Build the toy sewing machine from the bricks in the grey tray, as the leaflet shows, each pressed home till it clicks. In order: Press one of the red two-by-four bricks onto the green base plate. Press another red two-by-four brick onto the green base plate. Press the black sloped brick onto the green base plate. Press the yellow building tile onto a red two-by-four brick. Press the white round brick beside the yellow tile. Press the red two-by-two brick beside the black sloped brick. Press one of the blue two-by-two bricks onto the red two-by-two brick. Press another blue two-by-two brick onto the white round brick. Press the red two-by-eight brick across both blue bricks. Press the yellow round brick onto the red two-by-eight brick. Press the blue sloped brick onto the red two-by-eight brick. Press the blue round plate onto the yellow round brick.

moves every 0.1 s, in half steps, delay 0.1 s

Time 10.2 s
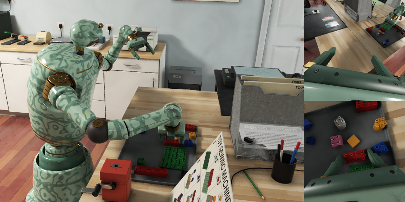C523 R527677545506587549599501487078e455638496 L496618693560556444427510432110e426646743

R499500502500500500460
R499498502500500500490
R500494500500500500490
R498484499500500500490
R498474496500508500500
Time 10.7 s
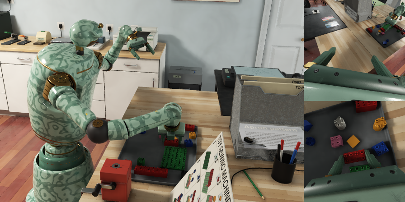C523 R527677545506587549599501486062e455637496 L496618693560556444427510432110e426646743

R501470493500520500500
R504474485500536500500
R505486478500552500500e471516482
R506496474500560500500
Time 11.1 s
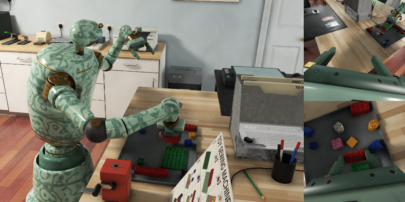C523 R528672544513587547596501472062e453636494 L496618693560556444427510432110e426646743

R506498474501564498500
R506498471501566498500
R504498470500566500500
R504500470502564501500
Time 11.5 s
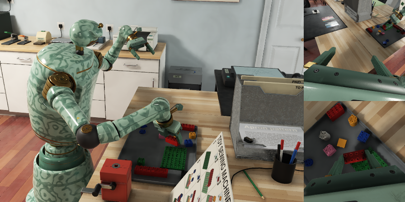C523 R529671538534587537574500432062e446640490 L496618693560556444427510432110e425646743

R504500470500564500500
R503500468500564500500
R503498468500566500500
R501498470500564500500
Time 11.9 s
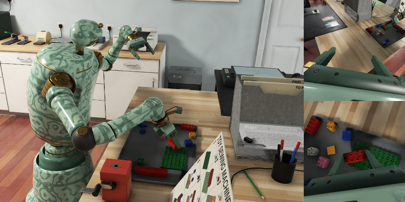C523 R530671532547587517535500406062e443641488 L496618693560556444427510432110e425646743

R500498472500562500500
R499500476500552500500e510482500
R498500483500536500500e508474496
R498498490500520500500e505480497
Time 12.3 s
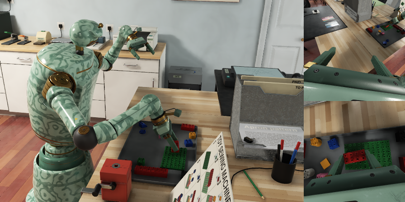C523 R530671526550587496492500400062e445640488 L496618693560556444427510432110e425646743

Re503494500
hold
hold
R500502500
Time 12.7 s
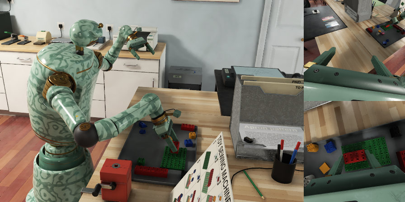C523 R530671524549587491483500401062e445637488 L496618693560556444427510432110e425646743

R501508498500502500500e501492498
R501510498e501488496
R500508500e500492497
R500508500
